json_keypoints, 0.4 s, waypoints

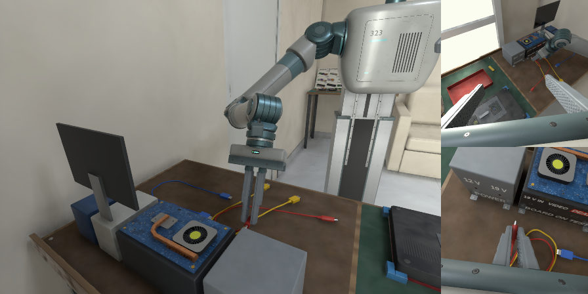R 711 -369 62, 46 -3 -89, -7 -100 0, 11. L 551 30 406, 51 -58 -64, -68 -73 12, 128. Base. Camera 1118 -269 400, -87 -35 -36, -35 93 -5
{"right": {"points": [655.3, -365.3, 168.4, 711.7, -353.8, 62.0, 709.5, -384.9, 62.0]}, "left": {"points": [490.7, 99.3, 482.9, 501.3, -23.8, 415.0, 601.4, 83.7, 397.0]}, "base": [0.0, 0.0, 0.000]}

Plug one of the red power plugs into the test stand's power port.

{"right": {"points": [679.8, -380.8, 165.4, 736.3, -382.8, 59.1, 732.0, -402.3, 59.1]}, "left": {"points": [490.7, 99.6, 482.8, 501.4, -23.5, 415.0, 601.5, 84.0, 397.0]}}
